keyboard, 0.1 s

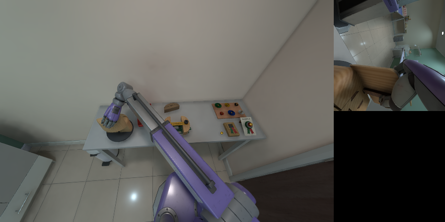R -346 581 364, -65 76 -4, 6 0 -100, 48, tips 15 15 122, 21 77 123, 4 77 123, -12 73 120, -27 71 107. Base. Camera 789, 0 79 61, 100 0 0

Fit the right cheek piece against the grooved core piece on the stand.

> f7 w1 x15
